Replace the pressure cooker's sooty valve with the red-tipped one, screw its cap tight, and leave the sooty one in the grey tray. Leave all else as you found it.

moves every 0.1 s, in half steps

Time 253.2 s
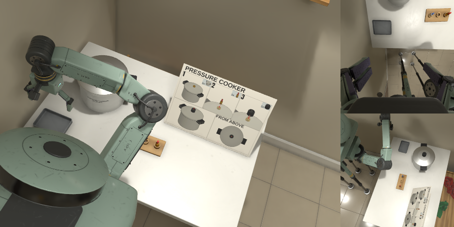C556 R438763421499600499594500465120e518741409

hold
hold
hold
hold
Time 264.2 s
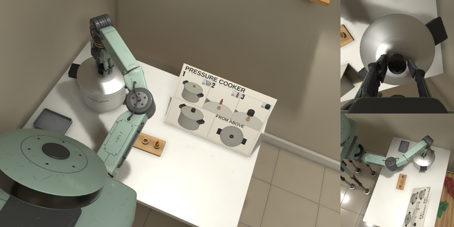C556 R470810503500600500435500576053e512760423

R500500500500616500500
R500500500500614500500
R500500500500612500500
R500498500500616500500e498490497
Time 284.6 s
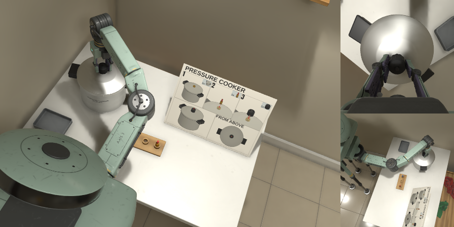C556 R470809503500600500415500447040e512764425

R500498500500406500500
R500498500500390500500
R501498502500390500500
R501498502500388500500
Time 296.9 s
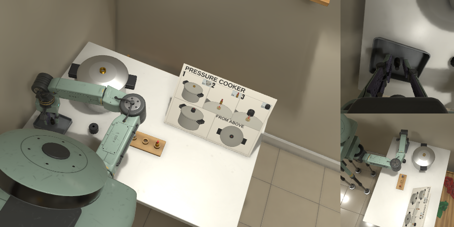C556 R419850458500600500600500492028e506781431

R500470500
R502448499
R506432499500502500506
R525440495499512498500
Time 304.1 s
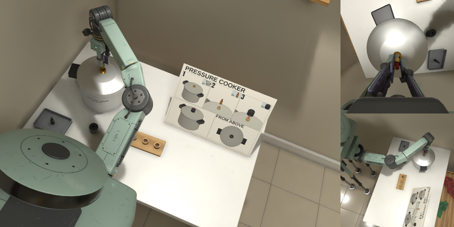C556 R470801503500600500453500412014e509755423

R500526500
R500522500
R500520500
R500520500
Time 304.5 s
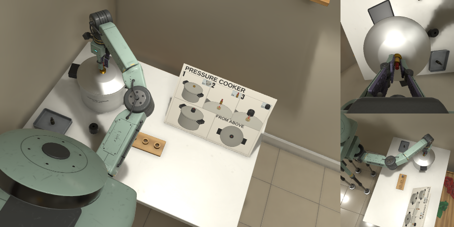C556 R470806503500600500453500412014e510757423

R502520499
R502518499
R500510500
hold
hold
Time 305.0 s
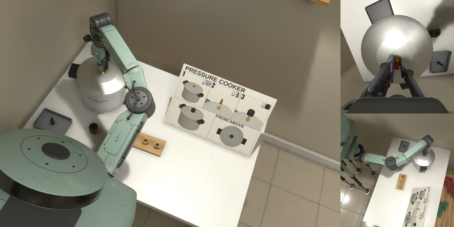C556 R470808503500600500453500412014e511759423

R500502500500498500520
hold
hold
R500496500
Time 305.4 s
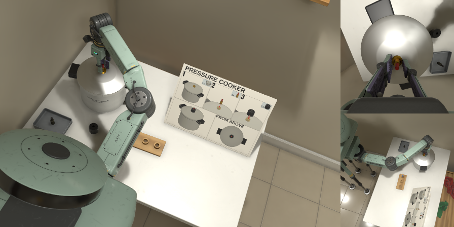C556 R470809503500600500453500412030e511759423

R500482500
R500466500
R500438500500502500500
R504414495
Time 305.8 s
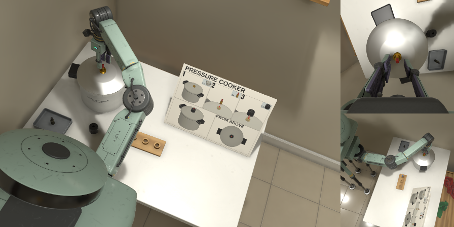C556 R470798503500600500453500412034e509756423

R515404482
R531406469500502500530
R552436453
R571468438499502498500
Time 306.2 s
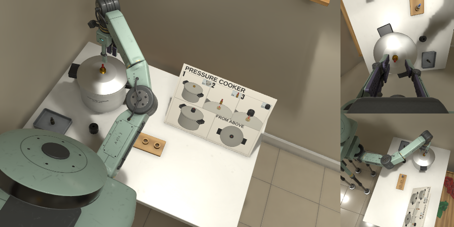C556 R477782496500600500452500412040e512747417

R578500430
R578518427500502500500
R579530424
R574534423498502501500
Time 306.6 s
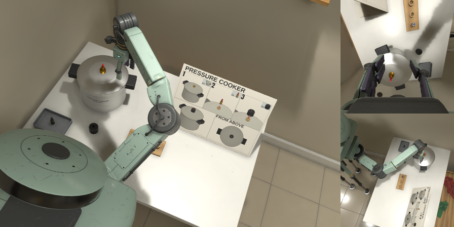C556 R496785479500600501451501413064e531746400

R555538422
R531542419497504499500e560532435
R487538427e541532459
R444534440498502501500
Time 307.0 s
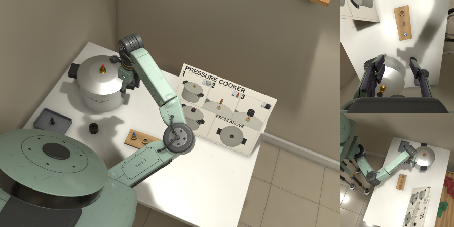C556 R498793462501600501449501414064e543751386

R412530457498502501500
R399528471498504501500
R396536478e484524550
R407548481498502501500e487538555
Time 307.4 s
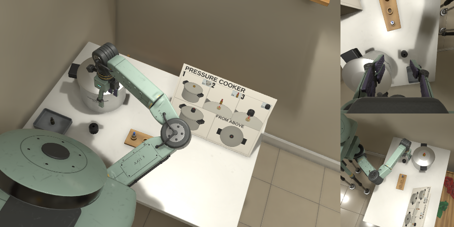C556 R479799456501600501447501415064e541752391

R421570485
R439586488499502503500
R459600493
R479606496501502502500
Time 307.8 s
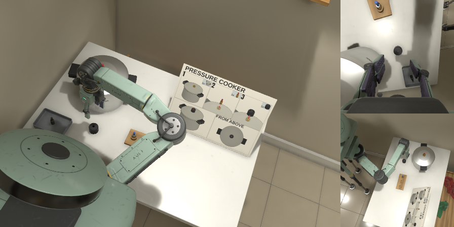C556 R465820453500600500446500416064e538759400

R492604498
R497598499500502500500
R500572500
R500544500
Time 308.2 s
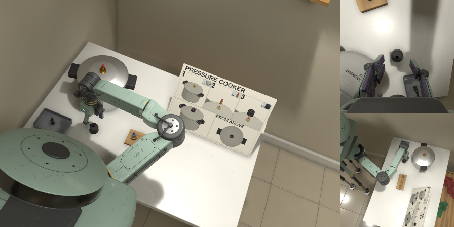C556 R464839453501600499445500417064e539768404

R502520499
hold
hold
hold
R500512500
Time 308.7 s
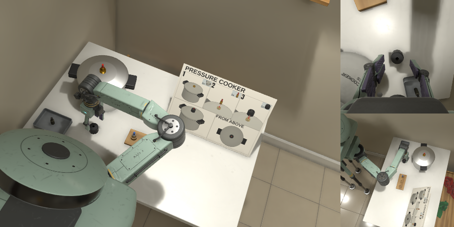C556 R465841453500600500445500417064e539769404

R498528501
R498542501
R498552501
R500546500
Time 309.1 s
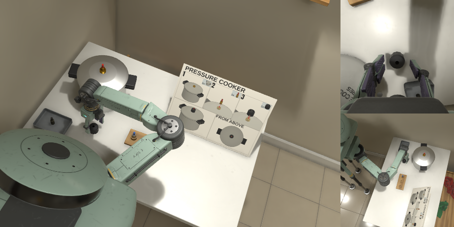C556 R464848453501600500445500417064e539773405

R500532500501500502460
R500516500501500502460
R501506502500500500460
R500500500500500500460
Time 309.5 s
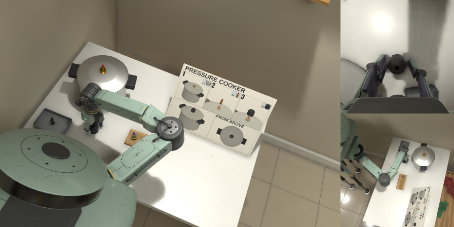C556 R464854453500600500445500417053e539776406

R500498500500500500460
R500500500500500500460
R500500500500500500490
R500500500500500500490
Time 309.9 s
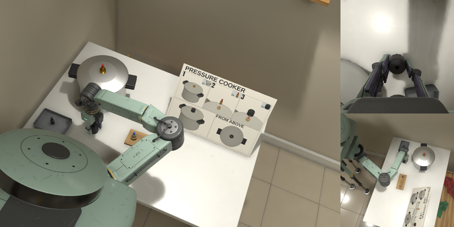C556 R464854453500600500445500417040e539776406

R500500500500500500490
hold
hold
R500488500
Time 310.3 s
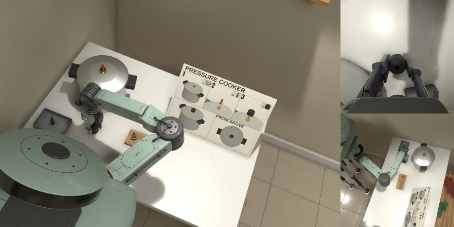C556 R464854453500600500445500417040e539776406

R500476500500498500500
R502462499500494500500
R500448500500488500500
R500426500500480500500
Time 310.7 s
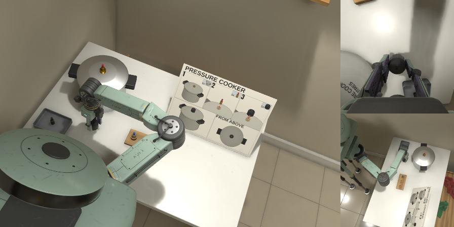C556 R464846453500600500449500414040e540772404

R499406503500474500500
R501396511499468498500
R503396519499462498500
R503400530498456501500
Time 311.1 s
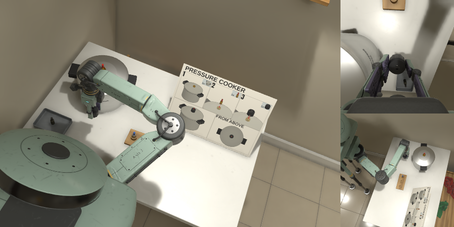C556 R465821456500600500475500403040e538763402

R504408541498452501500
R506412556499444498500
R507420570501440497500
R509438582500440500500
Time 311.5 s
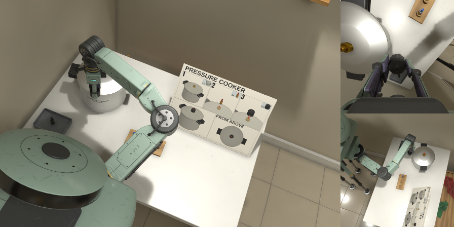C556 R466802469500600500517500402040e532759407

R510452593500438500500
R511470599502440499500
R513484602503444498500
R512490601502446499500
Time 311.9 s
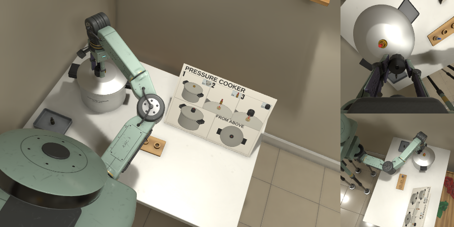C556 R468796488499600499554500416040e520760418

R510492588502454499500
R508494564503466498500
R505496538503480498500
R503498519503490498500
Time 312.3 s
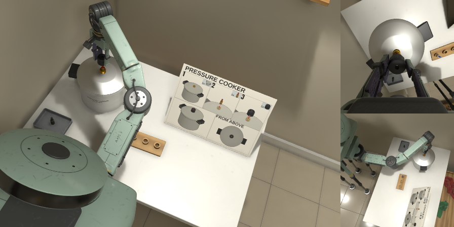C556 R470794502500600499575500434040e509760425

hold
hold
hold
R499518503
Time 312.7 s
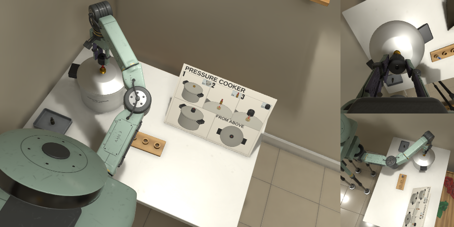C556 R470795503500600501575500434040e508760425

R499534503
R500544500498496501500
R500542500500488500500
R500538500500474500500
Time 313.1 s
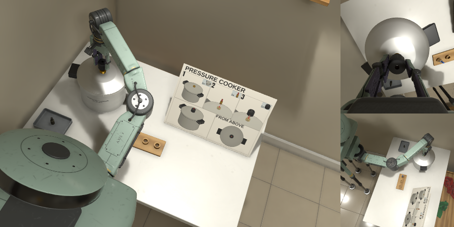C556 R470804503500600500579500439040e511764425

R500526500500462500500
R500518500500444500500
R500512500500426500500
R500508500500420500500
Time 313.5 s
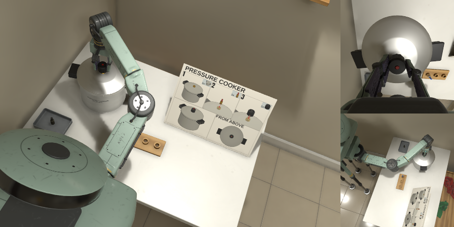C556 R470808503500600500598500482040e512767426

R501508502500424500500
R501508502498432501500
R501508502500446500500
R500504500500468500500
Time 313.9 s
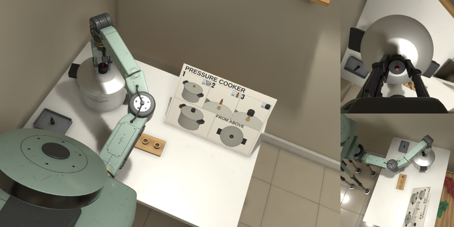C556 R470809503500600500596500527041e512769426

R500502500500488500500
hold
hold
R502502499500546500500
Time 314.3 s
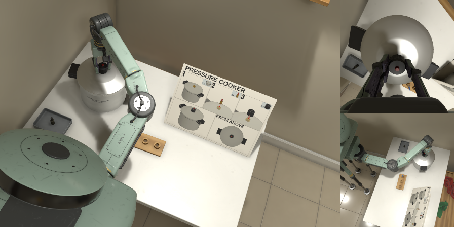C556 R470809503500600500597500525040e512769426

R502502499500596500500
R500502500500614500500
R500502500500616500500
R500502500500614500500
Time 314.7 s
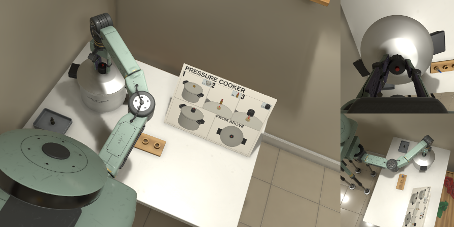C556 R470809503500600500582500443040e512767426

R500502500500618500500
R500502500500616500500e500500500
R500502500502616499500
R498502501502616499500
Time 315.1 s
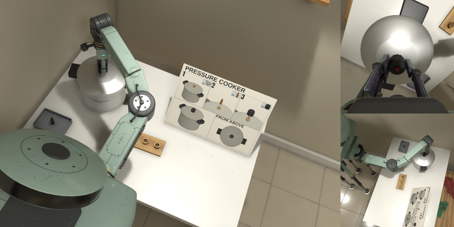C556 R470809503500600500508500400040e512767425

R499502503500616500500
R499502503500618500500
R499502503502616499500
R499502503502618499500
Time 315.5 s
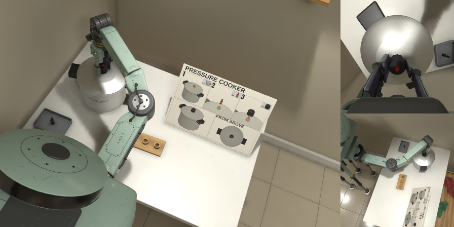C556 R470809503500600500428500431040e512765425

R499502503502616499500
R500502504502618499500
R502502503502614499500
R502504503502618499500
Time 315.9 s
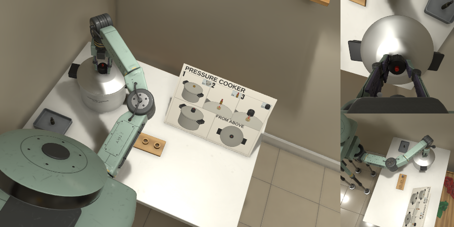C556 R470809503499600500401499511040e512762424

R502504503502618499500
R502504503501618497500
R502504503501614497500
R504502503502616499500
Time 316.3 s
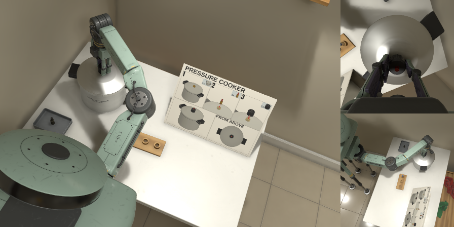C556 R470809503499600500437500578040e511759423

R504502503499618498500
R504504503499616498500
R503502501502614499500
R503502501499616498500
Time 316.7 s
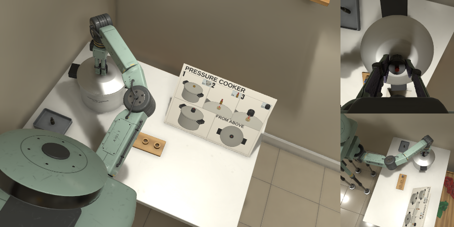C556 R470809503499600500531500595040e510756422

R503502501499610498500
R503502501500568500500
R503502501500524500500
hold
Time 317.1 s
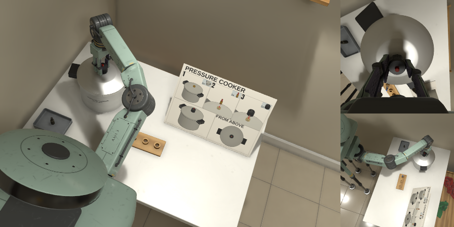C556 R470810503499600500567500574040e510754422

hold
R502502499499498498512
R502500499499490498500
R502500499500450500500
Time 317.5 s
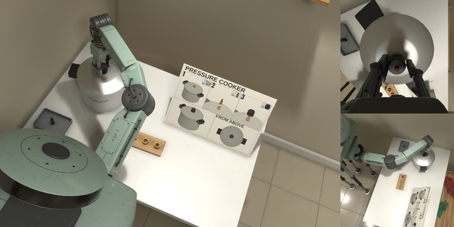C556 R470810503500600500561500579050e509754422

R500500500500406500500
R500500500500386500500
R498500501500388500500
R500500500500386500500
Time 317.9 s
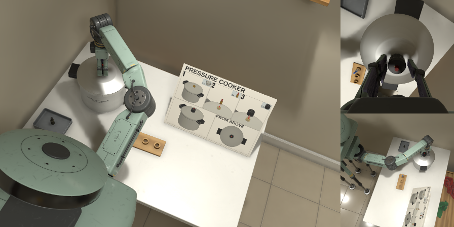C556 R470810503500600500481500598052e511757423

R500500500500384500500
R500500500500386500500
R500500500500386500500
R500500500500386500500
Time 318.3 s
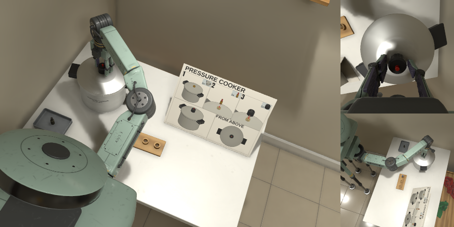C556 R470810503500600500418500558052e512760423

R500500500500384500500
R498500501500386500500
R498500501499388498500
R500500500499384498500
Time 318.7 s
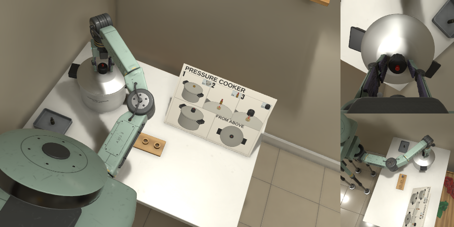C556 R470809503500600500403500474052e512763424

R500502500500386500500
R500502500498384501500
R500500500498386501500
R500500500500386500500
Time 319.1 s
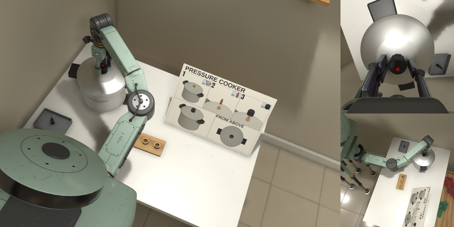C556 R470810503500600500468500405052e512765425

R500500500500386500500
R500500500500386500500
R500500500500384500500
R502500499500384500500
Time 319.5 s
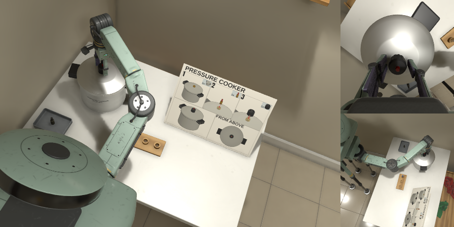C556 R470810503500600500543500410052e512767425

R500500500500384500500
R500500500500386500500
R500500500499386498500
R500500500499386498500
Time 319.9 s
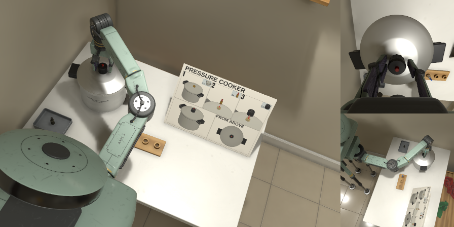C556 R470810503500600500599500486052e512768426

R498500501500394500460
R500500500500434500460
R502500499500478500460
R500500500500496500460
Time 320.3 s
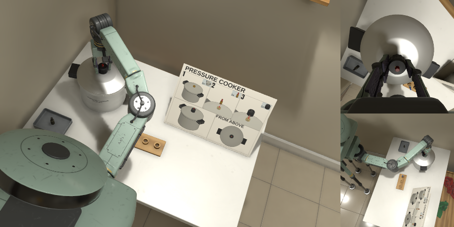C556 R470810503500600500596500527041e512769426

R500500500500500500490
R500500500500500500490
R500500500500500500490
hold
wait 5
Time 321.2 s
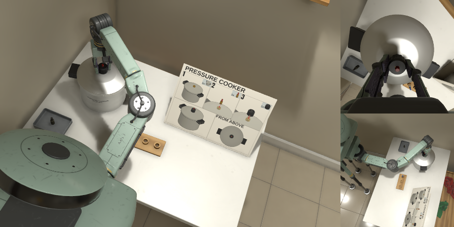C556 R470810503500600500596500527040e512769426

R501500502500550500500
R501500502500598500500
R500500500500614500500
R500500500502614499500
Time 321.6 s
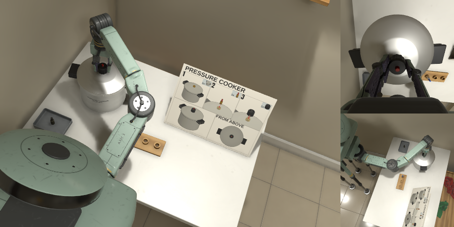C556 R470810503500600500595500469040e512768426

R500500500502614499500
R500500500500618500500e500500500
R501500502500616500500
R500500500502614499500
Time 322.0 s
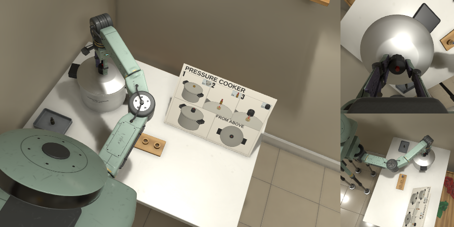C556 R470810503500600500537500407040e512767425

R501500502502614499500
R501500502500614500500
R501500502502614499500
R501500502502616499500
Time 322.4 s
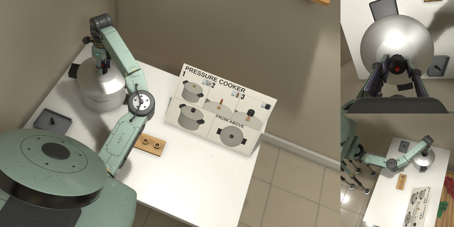C556 R470810503500600500462500408040e512765425

R501500502502616499500
R501500502502616499500
R501500502502614499500
R501500502502616499500
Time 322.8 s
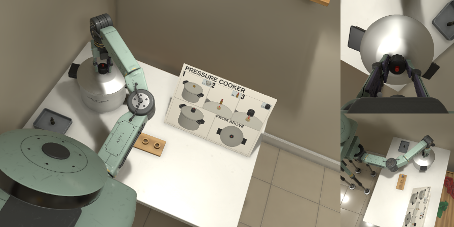C556 R470810503500600500402499482040e512763424

R501500502502614499500
R501500502501616497500
R502500503501614497500
R501500502501616497500
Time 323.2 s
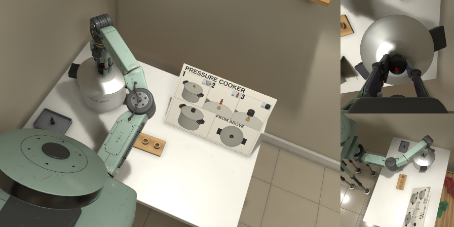C556 R470810503499600500423500564040e512760424

R501500502501614497500
R503500501499618498500
R503500501499616498500
R503500501499616498500
